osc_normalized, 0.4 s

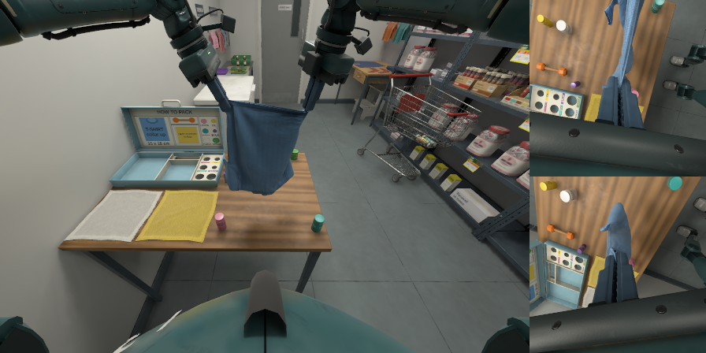R 574 -113 444, 15 15 -98, -84 -51 -20, 2. L 568 100 447, 11 -36 -93, -99 -1 -11, 3. Base. Head 0 42. Camera 113 0 609, 74 0 -67, 0 -100 0

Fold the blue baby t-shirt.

[0.023, -0.013, 0.001, 0.028, 0.143, -0.444, 1.00, 0.026, 0.005, -0.002, 0.036, -0.014, 0.000, 0.90, 0.000, 0.000, 0.000, 0.000, 0.000]
